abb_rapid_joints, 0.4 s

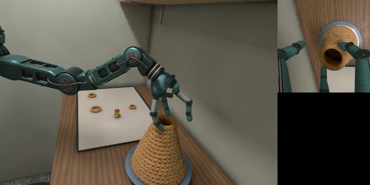R joints 57 75 49 -15 -64 -166, 441 -626 262, 11 -35 -93, -28 88 -37, 91, tips 0 -60 152, 44 25 155, -43 25 154. Torso joints 612. Base. Camera -3 -859 583, 68 60 -43, 68 -73 7
MoveAbsJ [56.9,75.2,48.7,-15.1,-63.8,-165.8], vmax, fine, tool0;
g_MoveTo 91.0;
Set_thumb [0.0,-60.2,152.3];
Set_index [44.2,25.5,154.7];
Set_middle [-43.5,25.1,154.1];
Set_torso [612.2];
Set_base [0.0,0.0,0.0];

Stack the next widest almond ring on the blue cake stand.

g_MoveTo 90.8;
Set_thumb [0.0,-61.1,152.3];
Set_index [45.3,25.6,154.7];
Set_middle [-44.6,25.1,154.1];
